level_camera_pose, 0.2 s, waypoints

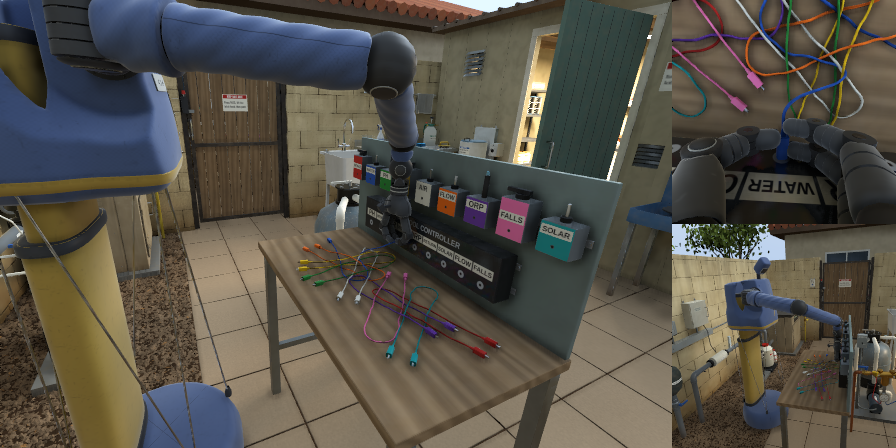R 220 454 1108, 1 100 1, -45 0 89, 4, tips 0 -15 158, 15 8 160, -15 14 161. Base. Camera 550, 1 33 94, 100 -2 0
R555614527501600501455500589004t500500500i500500500m500500500 B500500500

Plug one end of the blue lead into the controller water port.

R557613528503600502456499590000t500520487i500482488m500482489
